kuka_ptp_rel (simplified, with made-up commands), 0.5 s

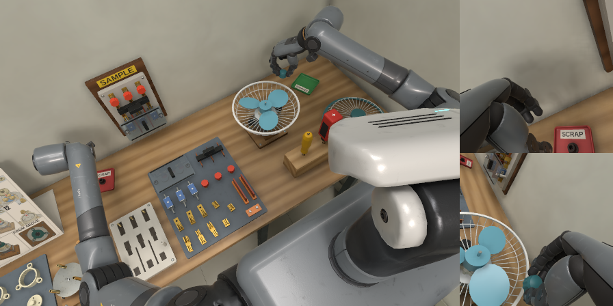R joints 25 60 -16 103 70 -68 -6, 612 -316 223, 0 0 -100, 84 54 0, 17, tips 16 28 123, 25 60 124, 6 62 125, -13 42 57. L joints 34 40 -17 72 31 -63 25, 710 402 148, 1 0 -100, -98 -20 -1, 40, tips 17 -19 123, 26 -75 125, 6 -75 125, -13 -40 67. Torso joints 722. Base. Camera 58 140 928, 47 -18 -87, -50 -86 -9

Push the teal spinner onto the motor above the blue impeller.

R: PTP_REL {A1 -2.19, A2 -3.20, A3 -5.67, A4 11.99, A5 -10.40, A6 0.34, A7 12.33}
R: GRIP(2.5)
L: PTP_REL {A1 0.08, A2 -0.02, A3 -0.03, A4 0.08, A5 -0.07, A6 -0.14, A7 0.08}
L: GRIP(39.5)
